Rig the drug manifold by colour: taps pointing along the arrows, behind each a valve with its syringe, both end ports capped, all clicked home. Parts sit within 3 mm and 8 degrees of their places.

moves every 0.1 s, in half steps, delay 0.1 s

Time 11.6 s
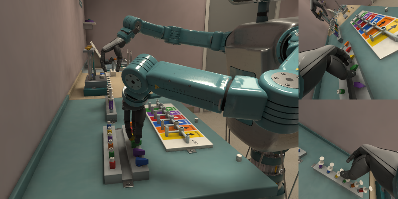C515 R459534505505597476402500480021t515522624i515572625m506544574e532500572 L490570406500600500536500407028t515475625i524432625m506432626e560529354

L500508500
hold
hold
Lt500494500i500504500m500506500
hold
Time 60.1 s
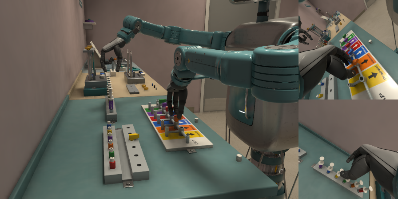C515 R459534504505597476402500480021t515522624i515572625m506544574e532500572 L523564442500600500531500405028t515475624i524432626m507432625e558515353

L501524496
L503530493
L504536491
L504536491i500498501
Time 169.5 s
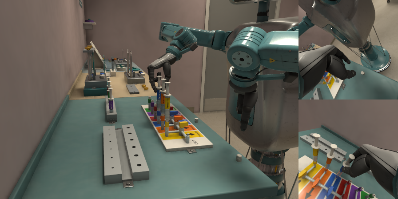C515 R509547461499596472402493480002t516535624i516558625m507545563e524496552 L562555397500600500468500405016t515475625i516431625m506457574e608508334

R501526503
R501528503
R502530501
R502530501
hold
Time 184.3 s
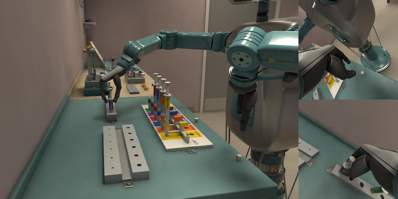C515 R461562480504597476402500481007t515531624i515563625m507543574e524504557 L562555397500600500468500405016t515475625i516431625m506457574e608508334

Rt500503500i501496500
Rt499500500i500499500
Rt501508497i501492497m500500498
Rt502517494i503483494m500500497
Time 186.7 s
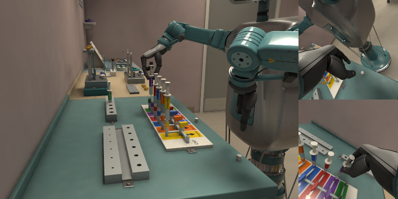C515 R502540489500596473402495481002t515535623i516559625m507545563e540494579 L562555397500600500468500405016t515475625i516431625m506457574e608507334

hold
R504508501498498499500
R507516503497498501500
R507518503
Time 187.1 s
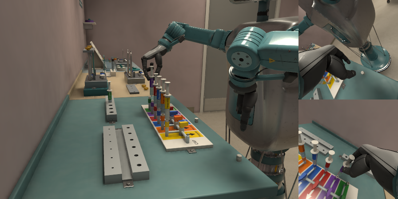C515 R503542489500596473402495480002t515535623i516559625m507545563e540495580 L562555397500600500468500405016t515475625i516431625m506457574e608507334

R504516501
R500514500
R500512500
R500508500
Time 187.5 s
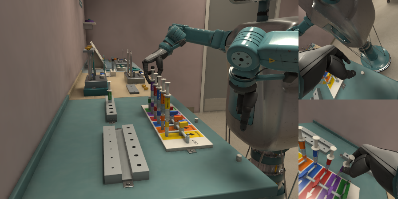C515 R503545489500596472402495480002t515535623i516559625m507545563e540497580 L562555397500600500468500405016t515475625i516431625m506457574e608507334

hold
hold
hold
R500506500t505531485i506470484
R500512500t506533484i507468483
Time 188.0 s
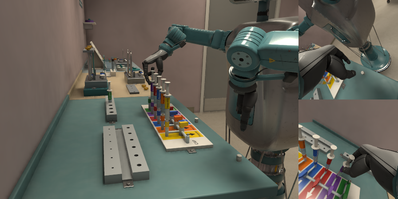C515 R503546489500596472402494480002t516535623i516559625m507545563e540497580 L562555397500600500468500405016t515475625i516431625m506457574e608507334

R502512501
R502516501
R502520501
R502522501
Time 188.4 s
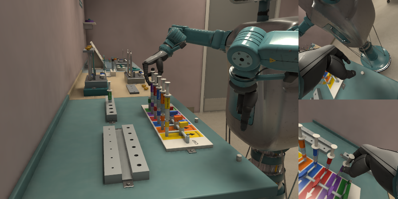C515 R503547489499596472402493480001t517536623i516559625m507545563e540498581 L562555397500600500468500405016t515475625i516431625m506457574e608507334

R502524501
R502526501t503533484i507467482
R502528501
hold
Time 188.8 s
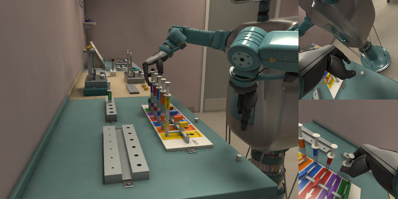C515 R503547489498596471402493480001t517536623i516559625m507545563e540498581 L562555397500600500468500405016t515475625i516431625m506457574e608507334

R504530501501502496500
hold
hold
hold
R501520503t501517494i503482493
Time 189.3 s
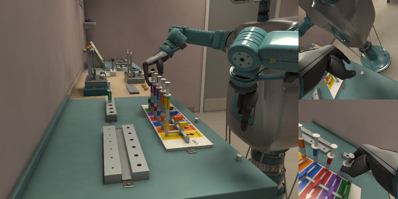C515 R503547489498596471402492481001t517536623i516559625m507545563e540499581 L562555397500600500468500405016t515475625i516431625m506457574e608507334

R501512503t499500500i500499500
R501506503t500499500i500501500
R502500501t500499500i500501500e500490500
R500496500t500499500i500501500
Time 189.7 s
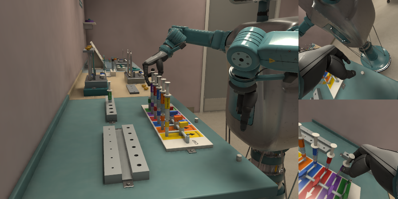C515 R503547490500596472402494481005t517534623i516561625m507545563e540498581 L562555397500600500468500405016t515475625i516431625m506457574e608508334

Rt500498500i500502500
R500496500t500490500i500509500m500499504
R499496502t499488500i500511500
R496498516i500508500m500499508
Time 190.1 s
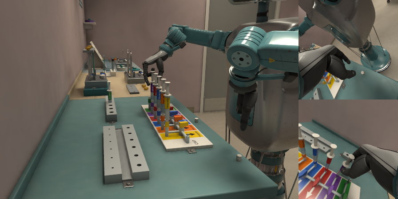C515 R503546490500596472402494481016t517526624i516569625m507544566e540497581 L562554397500600500468500405016t515475625i516431625m506457574e608508334

R489498534t499496501
R476498553t499499501m499500506
R459498562
R434496556503500499500m500500503
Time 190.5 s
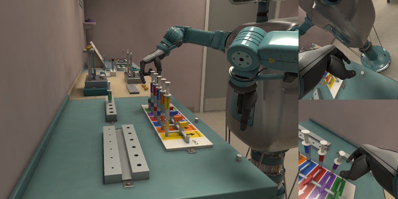C515 R498546500500596472402494481022t516521625i516572625m506543573e547499588 L562554397500600500468500405016t515475625i516431625m506457574e608508334

R413494544503500497500e500494500
R400492537e483490483
R398492536503500497500
R398492536
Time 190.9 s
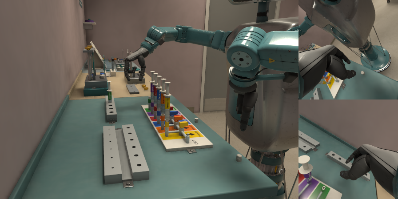C515 R479544509502597474402497481022t516521625i516572625m507543574e545498586 L562554397500600500468500405016t515475625i516431625m506457574e608508334

R397492534503500499500
R402496531503500499500
R414504529503500499500
R440520522
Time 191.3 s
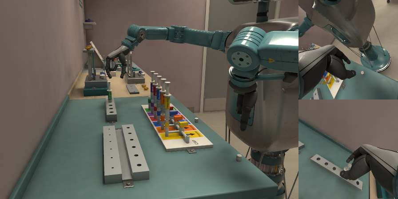C515 R458543515505597475402500480022t516521625i516572625m507543574e537499578 L562555397500600500468500405016t515475625i516431625m506457574e608508334

R467536513502502501500e485510484
R487560506e492516493
R497576501e494526498
R500572500500500500500e496528499
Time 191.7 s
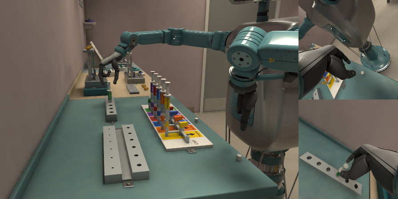C515 R454555517504597476402500481022t516521625i516572625m507543574e535503576 L562555397500600500468500405016t515475625i516431625m506457574e608508334

R500552500
R501524498
hold
R500502500
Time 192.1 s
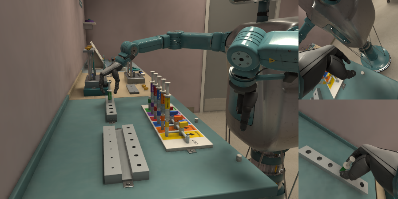C515 R454562517505597476402500481022t516521625i516572625m507543574e535505575 L562555397500600500468500405016t515475625i516431625m506457574e608508334

hold
hold
hold
Rt500506500i500496500
hold
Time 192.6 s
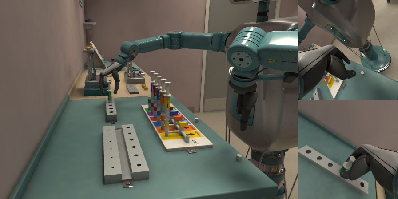C515 R454562517505597476402500481020t516522625i516572625m507543574e535506575 L562555397500600500468500405016t515475625i516431625m506457574e608508334

Ri500496500
Rt499505500i499496500
Rt499505500i499496500
Rt500505500i500496500
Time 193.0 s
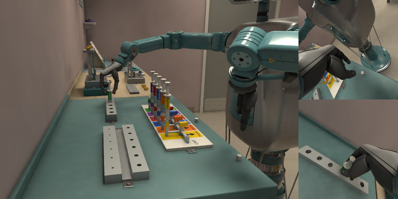C515 R454562517505597476402500481011t515529625i515567625m507543574e535506575 L562555397500600500468500405016t515475625i516431625m506457574e608508334

Rt500505500i500495500
Rt500505500i500495500
Rt500505500i500495500
Rt500501499i500499499
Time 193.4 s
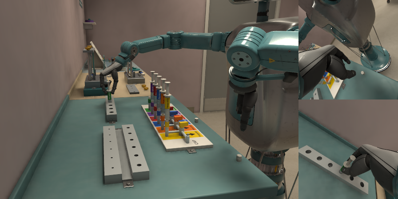C515 R454562517505597476402500481004t515534625i515562626m507543574e535506575 L562555397500600500468500405016t515475625i516431625m506457574e608508334

Rt501511496i502490496m500500498
Rt502521492i503480492m500500497
Rt503527489i505475490
Rt503525489m500500497
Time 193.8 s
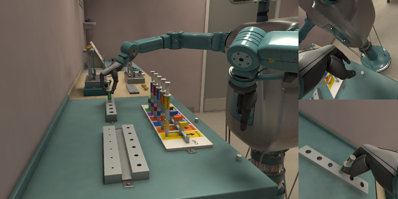C515 R454562517505597476402500481001t515536624i515561625m507543572e535506575 L562555397500600500468500405016t515475625i516431625m506457574e608508334

Rm500500497
Rm500500497
R500488500i505475489m500500497
R500470500
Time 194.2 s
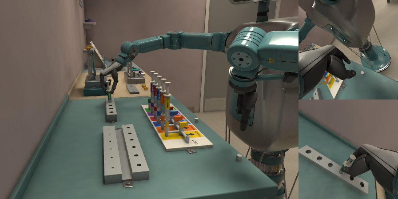C515 R454561517505597476402500481001t516536624i515561625m507544569e535505575 L562555397500600500468500405016t515475625i516431625m506457574e608508334

R504452500m500500497
R510444497
R530442490m500500497
R561448481499500502500
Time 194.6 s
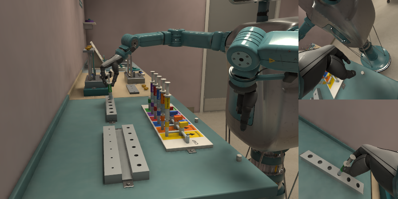C515 R457550516504597476402500481001t516536624i515561625m507544565e536501577 L562555397500600500468500405016t515475625i516431625m506457574e608508334

R587456473e537476538
R601466470497500501500m500501498e541480539
R606470468497500501500e538482534
R609472467497500501500e534488528
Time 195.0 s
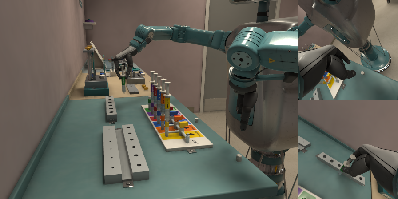C515 R477542510502597475402497481001t516536624i515561625m507544563e545497585 L562555397500600500468500405016t515475625i516431625m506457574e607508334

R605476467e526492521
R595484470497498501500e521492517
R573496477
R544512487
